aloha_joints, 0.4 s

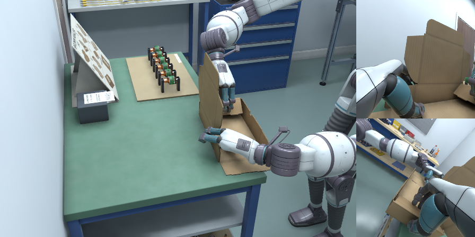R joints 63 39 -65 99 84 -57 -38, 624 -13 933, 5 8 -100, 8 99 9, 42, tips 21 27 153, 34 89 154, 8 90 155. L joints 23 12 7 88 84 -54 -31, 728 182 918, 26 -79 -55, -84 10 -53, 54, tips 23 -22 153, 34 -97 155, 9 -97 154. Torso joints 552. Base. Camera 1107 1102 1656, -22 -81 -55, -96 26 0
[0.393, 0.215, 0.122, 1.528, 1.469, -0.948, -0.543, 0.45, 0.023, -0.022, 0.153, 0.034, -0.097, 0.155, 0.009, -0.097, 0.154, 1.094, 0.673, -1.137, 1.736, 1.467, -1.003, -0.671, 0.35, 0.021, 0.027, 0.153, 0.034, 0.089, 0.154, 0.008, 0.090, 0.155, 0.552, 0.000, 0.000, 0.000]

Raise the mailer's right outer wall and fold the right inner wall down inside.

[0.393, 0.217, 0.120, 1.522, 1.465, -0.948, -0.561, 0.60, 0.010, -0.004, 0.152, 0.033, -0.097, 0.155, 0.009, -0.097, 0.154, 1.202, 0.597, -1.257, 1.705, 1.310, -1.179, -0.511, 0.28, 0.021, 0.033, 0.152, 0.034, 0.087, 0.154, 0.009, 0.086, 0.154, 0.552, 0.000, 0.000, 0.000]
